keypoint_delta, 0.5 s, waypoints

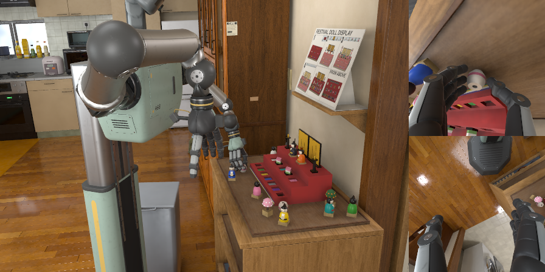R -15 358 902, 0 100 0, 36 0 93, 126, tips 0 -75 145, 23 74 147, 0 74 147, -23 74 147. L 162 689 1656, 23 93 -30, 56 12 82, 37, tips 0 28 145, 23 -25 147, 0 -26 147, -23 -26 146. Base. Camera 727, -1 30 95, 100 4 0

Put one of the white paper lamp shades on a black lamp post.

R500500499500500501500501501 L500501499488499484511504519t500491498i500507499m500505500r500506499 B500500500
